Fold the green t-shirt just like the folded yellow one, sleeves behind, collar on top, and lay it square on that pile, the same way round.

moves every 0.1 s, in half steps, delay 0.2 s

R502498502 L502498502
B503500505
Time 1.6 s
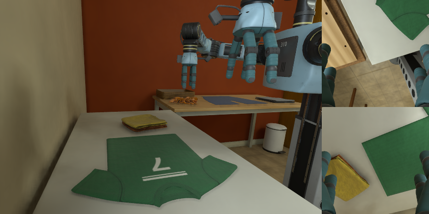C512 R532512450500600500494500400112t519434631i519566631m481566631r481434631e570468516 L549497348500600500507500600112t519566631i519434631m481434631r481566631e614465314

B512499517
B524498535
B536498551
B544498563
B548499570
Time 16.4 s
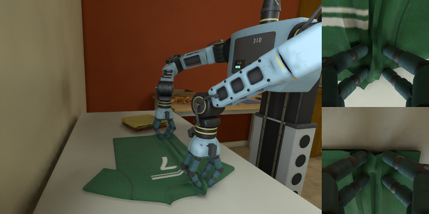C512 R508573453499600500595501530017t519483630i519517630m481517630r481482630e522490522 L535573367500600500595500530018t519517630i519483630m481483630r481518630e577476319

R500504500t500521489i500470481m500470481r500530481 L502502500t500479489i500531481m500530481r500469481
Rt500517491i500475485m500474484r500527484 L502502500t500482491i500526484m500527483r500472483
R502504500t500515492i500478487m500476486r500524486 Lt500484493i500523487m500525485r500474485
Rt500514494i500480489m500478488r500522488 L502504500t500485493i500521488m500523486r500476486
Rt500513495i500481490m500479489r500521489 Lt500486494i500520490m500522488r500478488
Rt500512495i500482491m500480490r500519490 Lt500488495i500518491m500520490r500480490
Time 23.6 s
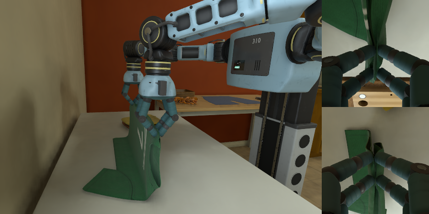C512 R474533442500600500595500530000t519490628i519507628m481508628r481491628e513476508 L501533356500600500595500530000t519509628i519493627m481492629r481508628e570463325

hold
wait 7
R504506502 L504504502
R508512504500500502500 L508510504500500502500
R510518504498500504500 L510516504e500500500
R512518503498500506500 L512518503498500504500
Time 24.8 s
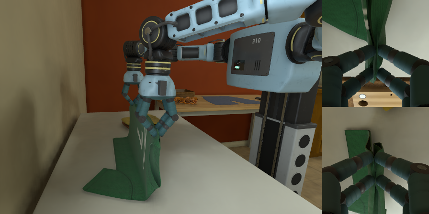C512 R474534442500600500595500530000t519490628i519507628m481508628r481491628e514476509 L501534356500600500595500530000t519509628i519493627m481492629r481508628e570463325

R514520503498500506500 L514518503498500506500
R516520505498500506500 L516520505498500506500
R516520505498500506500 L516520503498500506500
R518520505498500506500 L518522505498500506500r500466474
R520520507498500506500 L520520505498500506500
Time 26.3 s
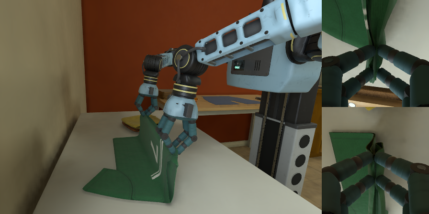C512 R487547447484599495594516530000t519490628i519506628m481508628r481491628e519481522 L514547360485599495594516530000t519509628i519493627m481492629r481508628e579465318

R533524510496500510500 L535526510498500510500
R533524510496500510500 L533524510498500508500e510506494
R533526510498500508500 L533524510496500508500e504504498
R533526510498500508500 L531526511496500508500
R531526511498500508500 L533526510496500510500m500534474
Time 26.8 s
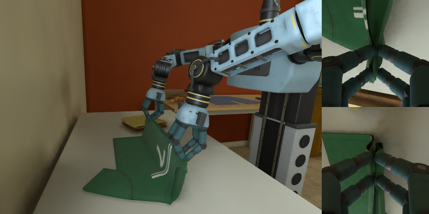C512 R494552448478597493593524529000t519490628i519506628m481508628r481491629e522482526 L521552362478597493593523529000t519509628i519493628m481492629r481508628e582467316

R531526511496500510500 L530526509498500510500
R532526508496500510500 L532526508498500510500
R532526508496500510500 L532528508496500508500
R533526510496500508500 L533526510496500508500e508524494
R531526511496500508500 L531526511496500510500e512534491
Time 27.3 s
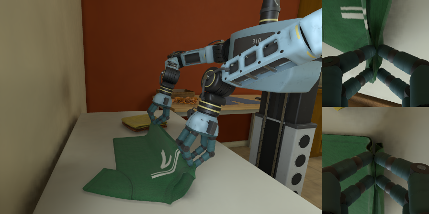C512 R500558450471595491591530529000t519490628i519506628m481508628r481491629e525485529 L527557364471595491591530529000t519509628i519493628m481492629r481508628e584470315

R531526511496500508500e508508508 L531524511498500510500e516536491
R528524509498500510500e510518508 L530526509496500510500
R528524509498500510500e510516508 L528524507496500510500
R528524509498500508500 L528524509
R528522509496500508500 L528522509498500508500e512530497
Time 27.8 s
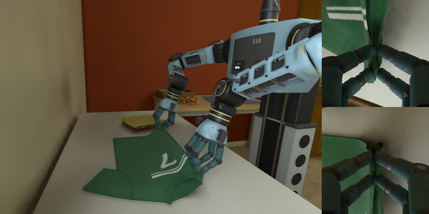C512 R505563452465593489589537528000t519490628i519506627m481508628r481491629e527488531 L533563366465593489589537528000t519509628i519493628m481491629r481508628e586476313

R528520509 L528520509498500506500e514530495
R528518509498500506500 L528520509498500506500e516532495
R528518509 L526518507e512526497
R526518509 L526516509i500532476e508522500
R524516509500500502500 L524516509500500502500e504518502
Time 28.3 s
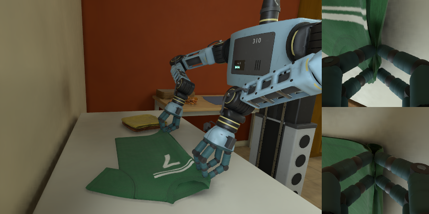C512 R511567454461591488587541528000t519490628i519506627m481508628r481491629e529490532 L538567367461591487587541528000t519509628i519493628m481491629r481508628e588482313

R522514507 L524514507e502512502
R522512507 L522514507e504512500
R520512507 L520510505e508514500
R520510507 L520510505e512520499
R516508505 L518508505e514520499
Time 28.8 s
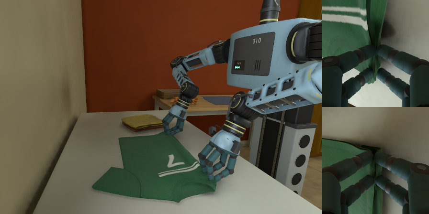C512 R515571455460591488587542528000t519490628i519506627m481508628r481491629e530492533 L542570369460591487587542528000t519509628i519493628m481491629r481508628e589485313

R512504503
L508502502
hold
hold
hold
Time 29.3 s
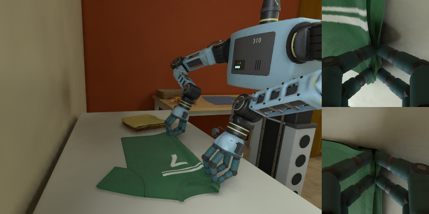C512 R517572456460591488587542528000t519490628i519506627m481508628r481491629e531493533 L545572369460591488587542528000t519509628i519493628m481491629r481508628e591487313

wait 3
R502500502498500502500t500519490i500475483m500473482r500529481 L500498500498502502500t500482490i500527483m500529481r500472481
Rt500516492i500479487m500477486r500525485 Lt500485493i500523487m500525485r500475486
R504498502t500511495i500485492m500483491r500518490 L502496500t500490496i500516492m500518491r500482491
R504494500t500499500i500501500m500499499r500502499 L504494502t500502500i500500499m500502499r500499499
R504494500t500491502i500512503m500511502r500491502 Lt500510502i500489503m500490502r500511502
R504492502t500489503i500515504m500514503r500488503 L504494502t500511502i500487503m500488502r500513502
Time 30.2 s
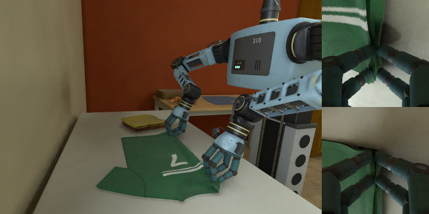C512 R518571456459590487586543527001t519490629i519507628m481508628r481491629e531493533 L545571369460591487587542527001t519510629i519492628m481491629r481508629e592487313

R506494502t500487502i500517503m500517503r500484502 L506494502t500513502i500482503m500484502r500517502
R506492502t500493501i500510502m500510502r500490501 L506492502t500507501i500490501m500490501r500509501
R508494502t500495500i500506500m500506500r500494500 L508492502t500505500i500493500m500494500r500506500
R510494504m500502500 L510492504r500502500
R516494505 L516494505i500499500
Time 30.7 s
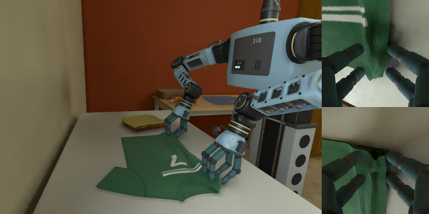C512 R518570456459590487586543527031t519476631i519523631m481524631r481476631e531492534 L546570370460591487587542527031t519524631i519476631m481476631r481524631e592487312

R520492507 L520494505
R522490507500500498500 L522492507
R522488507502500496500 L522488507502500496500
R520482505502500494500 L520482507502500494500
R514476503504500490500 L516476505504500490500
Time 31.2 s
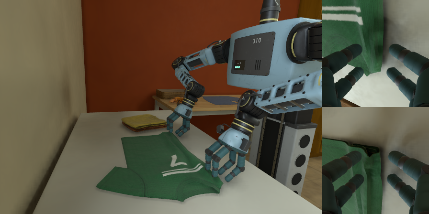C512 R522569458460591487587542527034t519475631i519525631m481525631r481475631e533492535 L549568371460591487587542527034t519525631i519475631m481475631r481525631e594487312

R506470502503500486500 L510466504503500486500
R502476500503500488500 L504460500505500482500
L500468500
L500482500504500492500
hold
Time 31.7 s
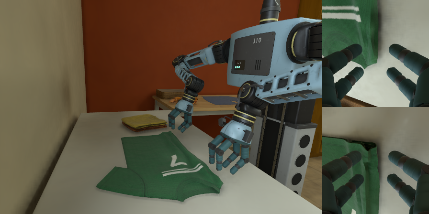C512 R524564458467594489589535528034t519475631i519525631m481525631r481475631e533489536 L551562371469594490590533528034t519525631i519475631m481475631r481525631e595483311

hold
hold
B501500500
B508500500
B518500500
B525500500
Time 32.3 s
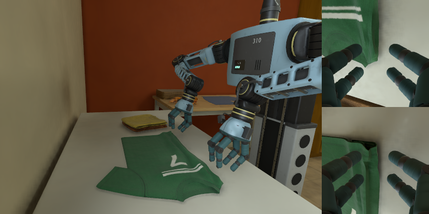C512 R523564458467594489589535528034t519475631i519525631m481525631r481475631e532489536 L551561371470595491591532528034t519525631i519475631m481475631r481525631e595483310

B522500500
hold
hold
hold
R508496502 B500500500
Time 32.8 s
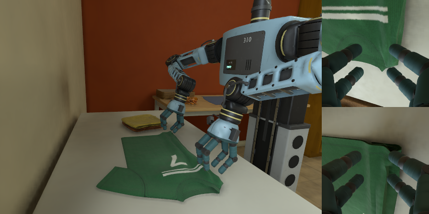C512 R514565455468594489590534528034t519475631i519525631m481525631r481475631e524489534 L541562368471595491591531528034t519525631i519475631m481475631r481525631e587483308

Rt500497500i500503500m500503500r500497500 L496502498t500503500i500497500m500497500r500503500
R478500493502500496500 L478500493502500496500
R465494490502500494500 L465494490502500494500
R455488486504500492500 L455488486502500492500
R447484484504500490500 L445488485504500490500
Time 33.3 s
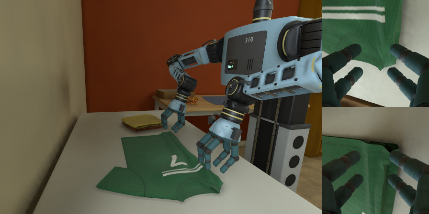C512 R514564455468594490590533528038t519472631i519527631m481527631r481473631e523489533 L541562368471595491591530528038t519528631i519473631m481473631r481527631e586482308

R437484481503500488500 L435490483504500490500
R431486477503500486500 L429492479505500488500
R429490477505500484500 L429494479505500486500
R429492477505500484500 L429496479505500486500e459484516
R433496479505500484500 L433500481503500486500
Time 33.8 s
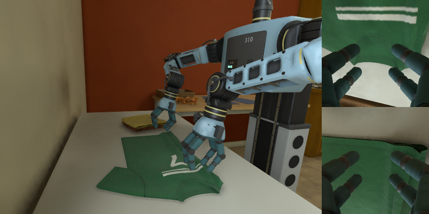C512 R501561451476597492592525529040t519472631i519528631m481528631r481472631e518487528 L529560365479597493593522529040t519528631i519472631m481472631r481527631e581479310

R437500481505500484500 L437504481503500486500
R443504483505500484500 L443508483505498486500
R449506484505500484500 L447512484505498486500
R455510486505500486500 L455514486505500488500
R461512488503500488500 L461516488503500488500
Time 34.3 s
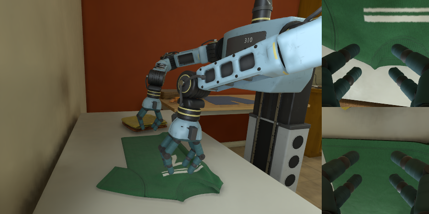C512 R488562447489599497595512530040t519472631i519528631m481528631r481472631e512487519 L515561361490599497595510530040t519528631i519472631m481472631r481527631e572479314

R469514489504500490500 L472516491504500490500
R478512493504500490500e487500471 L476516493504500492500
R486508495
L494506498
L500502500500500500500
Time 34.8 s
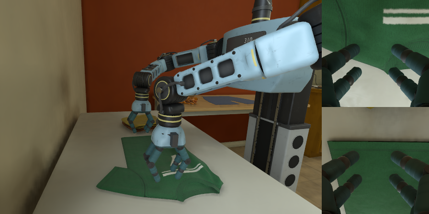C512 R481564444498600500595502530040t519472631i519528631m481528631r481472631e509488513 L508564358499600500595501530040t519528631i519472631m481472631r481527631e567481317

hold
hold
R498512500 L500510498498500498500
R496524498500500498500 L498522496
R496532498 L498530496
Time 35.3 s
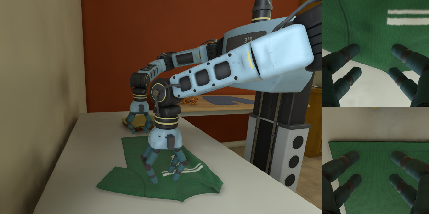C512 R480565444499600500595501530040t519472631i519528631m481528631r481472631e509488512 L507565358499600500595501530040t519528631i519472631m481472631r481527631e566481318

R498532500 L500532496
R500528500 L502528498
R502522502 L502522500
R502514500 L502514502
R502510502 L502508502
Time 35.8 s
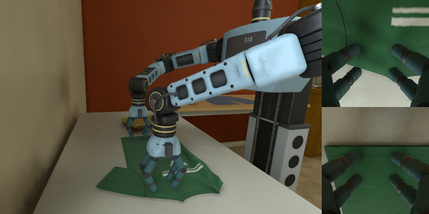C512 R479571444500600500595500530040t519472631i519528631m481528631r481472631e509491510 L507571357500600499595500530040t519528631i519472631m481472631r481527631e565484319

hold
hold
L502500500
hold
hold
hold
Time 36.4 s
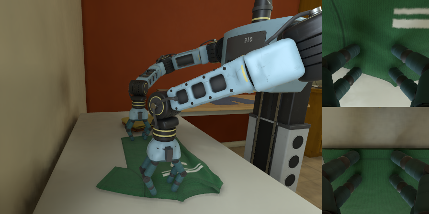C512 R479573444500600500595500530040t519472631i519528631m481528631r481472631e509491510 L507573358500600499595500530040t519528631i519472631m481472631r481527631e565485320

R502500500t499501500 L502500500
R502502500 L502502500
R502504500 L502504500
L502506500
R502504500 L502506500
Ri500501500m500501500
Lt499500501r500501501
R502506500t501500499
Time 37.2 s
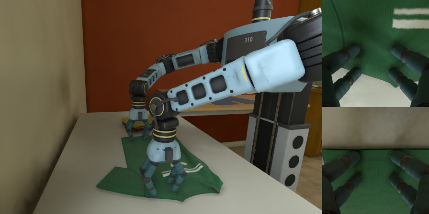C512 R479573444500600500595500530039t518472631i519528631m481528631r481472631e509491510 L507573358500600500595500530039t519528631i519472631m481472631r481527631e565485320

Lt499501501i500500501
Rt501502500i500499501m500498500r500502500 Lt500498501i500502501m500502501r500499501
R502504500t500506499i500492498m500491498r500509498 Lt500494499i500508499m500508499r500492499
Rt500514496i500478493m500478493r500522493 Lt500486496i500520494m500520494r500480494
Rt500522492i500467486m500467486r500533486 Lt500481494i500527490m500527490r500473490
Rt500516494i500475490m500476490r500525490 L500502500t500488496i500517494m500517494r500483494
R502502500t500507499i500491498m500491498r500509498 L500500500t500496500i500505499m500505499r500495499
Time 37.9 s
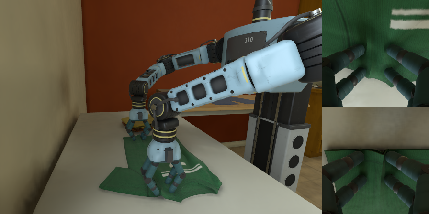C512 R479573444500600500595500530009t519485627i519511626m481510626r481490626e509492509 L507573358500600500595500530012t518516628i519487627m481488627r481512627e565485320

Rt500500502i500501503m500497501r500502501 L502500500t500501502i500497503m500499502r500501502
R502502502t500498503i500505504m500500502r500499502 L502502500t500502503i500494504m500497503r500503503
Ri500506504m500502502r500498502 L502504500t500503502m500496502
R500504500t500498502i500506503m500503502r500497502 Li500495503m500497502r500503502
R500506500t500497502m500504502r500497502 L502506500t500503502
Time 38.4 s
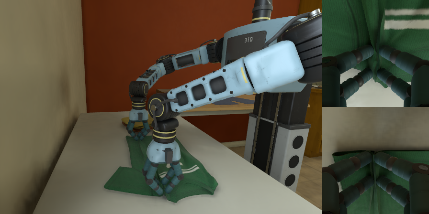C512 R479573444500600500595500530004t519488628i519508627m481509628r481490628e509492509 L507573358500600499595500530007t518512629i519489628m481488629r481511628e565485320

Ri500505502m500504502r500497502 Lm500498502r500503502
Rt500497502i500504502r500497502 Li500497501m500498501
Rt500496502i500505502m500505502r500496502 Lt500504501i500496501m500497501r500504501
R500506500t500493502i500508502m500508502r500492502 Lt500507501i500493501m500494501r500507501
Rt500490502i500511502m500511502r500489502 Lt500510502i500491502m500491502r500510502
Rt500490502i500511502m500511502r500488502 L502506500t500510502i500491502m500491502r500510502
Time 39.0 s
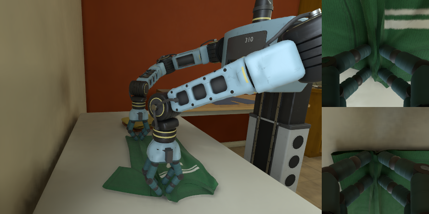C512 R479573444500600500595500530009t519487629i519512629m481512629r481488629e509492509 L507573358500600499595501530012t518514629i519486629m481486630r481513629e564485320

R502506502t500490502i500510502m500510502r500489502 Lt500509502i500491502m500491501r500510502
R502506502i500509502m500509502r500490502 L502506500t500508501i500492501m500492500r500509501
Rt499493501i500508501m500508501 Lt500507501i500493501m500493500r500508501
Rt499498501i500504501m500504501r500497501 L502506500t500503501i500498501m500499500r500504501
R500506502t500504499i500495499m500494499r500506499 Lt500495499i500508498m500509498r500492498
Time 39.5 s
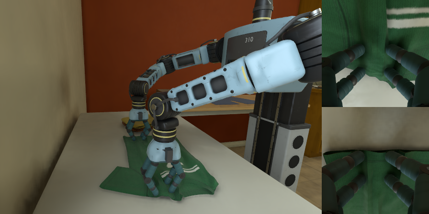C512 R479573444500600500595500530029t519477631i519522630m481522631r481478631e509491509 L507573358500600500595500530030t518523631i519477631m481475631r481523631e564485320

Rt500513496i500482494m500482494r500518494 Lt500484495i500524491m500526491r500476491
R502504500t500520492i500471487m500471487r500529487 L502504500t500474489i500537481m500538481r500462481
R502504500t500519492i500472486m500472486r500528486 Lt500476489i500534480m500534480r500466480
Rt500514494i500480490m500479489r500520489 L502500500t500485493i500521488m500524486r500476486
R504502502t500508498i500488496m500486494r500514494 L502502500t500490497i500514494m500517492r500483492
